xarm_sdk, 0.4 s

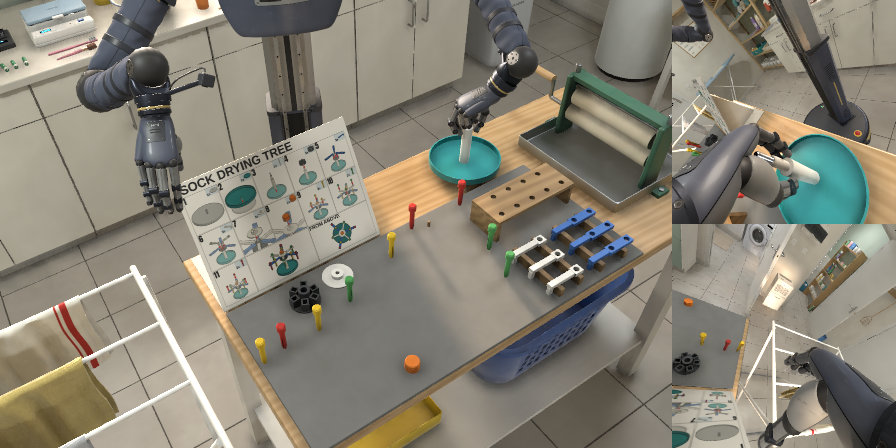R 547 -240 1195, 0 0 -100, 100 0 0, 96, tips 15 -12 123, 21 106 124, 4 106 125, -13 107 122, -28 104 102. L 207 435 987, 0 1 -100, 11 99 1, 28, tips 16 -26 124, 23 -69 126, 6 -68 125, -10 -43 56, -22 -42 51. Base. Camera 1489 -5 1984, -71 5 -71, 12 99 -5
right.set_servo_cartesian([547.2, -240.2, 1194.7, -179.9, 0.0, 90.0])
right.set_gripper_position(850)
right.move_thumb(15.0, -12.1, 123.1)
right.move_index(21.1, 105.7, 124.2)
right.move_middle(4.0, 106.3, 125.3)
right.move_ring(-12.5, 106.7, 121.6)
right.move_little(-28.2, 104.4, 102.2)
left.set_servo_cartesian([207.2, 434.7, 987.4, 179.6, -0.3, 173.9])
left.set_gripper_position(246)
left.move_thumb(16.2, -25.6, 124.1)
left.move_index(23.5, -68.6, 125.8)
left.move_middle(6.2, -68.2, 125.2)
left.move_ring(-9.9, -43.0, 56.0)
left.move_little(-21.9, -41.7, 51.2)
base.move(0.0, 0.0, 0.0)

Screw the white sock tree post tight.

right.set_servo_cartesian([546.2, -240.5, 1195.1, -180.0, 0.0, 90.0])
right.move_thumb(14.9, -12.0, 123.1)
right.move_index(21.1, 105.6, 124.3)
right.move_ring(-12.6, 106.7, 121.6)
left.set_servo_cartesian([206.1, 434.3, 986.9, 179.9, -0.1, 221.9])
left.set_gripper_position(282)
left.move_thumb(15.8, -23.9, 124.1)
left.move_index(23.3, -70.8, 125.8)
left.move_middle(6.1, -69.7, 125.2)
left.move_ring(-9.9, -41.3, 63.0)
left.move_little(-21.4, -40.2, 56.4)
base.move(-0.1, 0.0, 0.0)
